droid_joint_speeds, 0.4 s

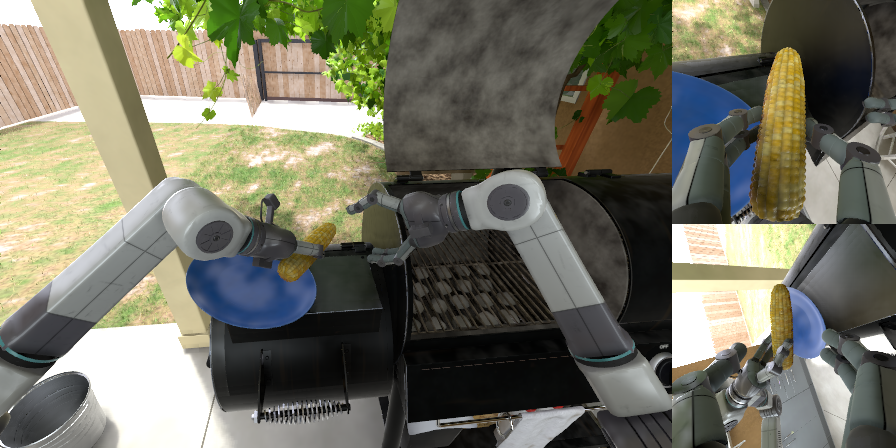R joints 45 35 -14 110 -105 78 -19, 571 -112 1166, 48 71 -52, -27 -44 -86, 83, tips 0 -51 145, 12 49 147, -12 49 147. L joints 64 32 -44 105 -119 72 -59, 594 0 1106, 51 -55 -66, -49 -82 30, 39, tips 0 28 145, 12 -28 146, -12 -27 146. Torso joints 264. Camera 148 -10 1461, 84 -9 -54, -10 -100 1

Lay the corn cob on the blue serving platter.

[0.03, 0.13, 0.22, -0.05, 0.22, 0.17, -0.08, 0.33, 0.000, 0.000, 0.000, 0.000, 0.000, 0.000, 0.000, 0.000, 0.000, 0.10, 0.16, -0.08, 0.08, -0.43, 0.29, 0.24, 0.81, 0.000, 0.000, 0.000, 0.000, 0.000, 0.000, 0.000, 0.000, 0.000, -0.001]
